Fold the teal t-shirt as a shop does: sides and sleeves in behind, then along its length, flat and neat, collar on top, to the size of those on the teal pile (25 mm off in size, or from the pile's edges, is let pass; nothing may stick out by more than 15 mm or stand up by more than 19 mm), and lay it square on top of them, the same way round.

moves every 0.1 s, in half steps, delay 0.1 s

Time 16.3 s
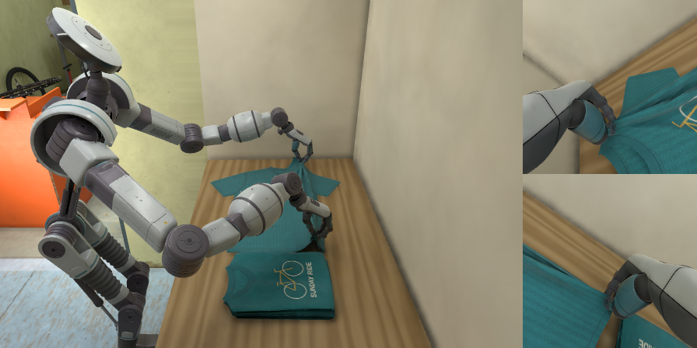C529 R543729552500600500600500501000t523551651i529571654m506569653e442678461 L543728705500600500400500500000t524447651i531427654m505431652e406696695

R468448499 L467448501
R464448501 L464448499
R462448501i500481493e494490483 L462448501t502477490i500520492
R460448500t502524490 L460448500m500506497
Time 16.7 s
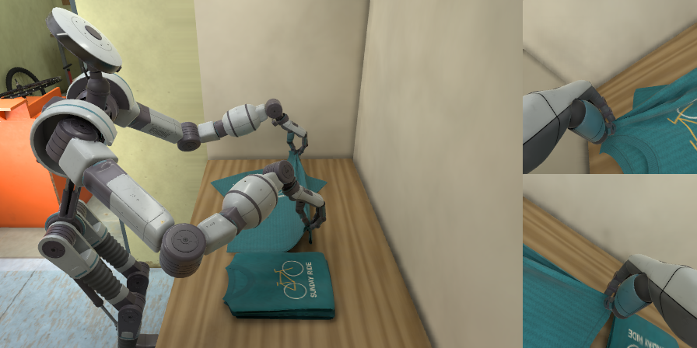C529 R536717552500600500600500501000t523551651i529571654m505568653e441675457 L536716705500600500400500500000t523448651i529428654m506433653e401696700

R456450500 L458448500
R456448500 L456450500
R456452500t503525489i500481492m501492496 L454452499
R453454501 L453454501
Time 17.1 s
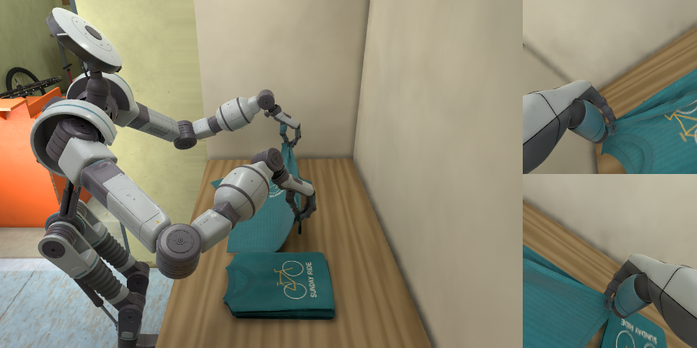C529 R527706552501600501600499501000t522551652i529570654m505568653e440671453 L526705705501600500400501500000t524448651i530428654m505434652e395695705

R452456499 L453456501
R452458499 L451456501
R449460501 L452458499
R449460501 L449460501
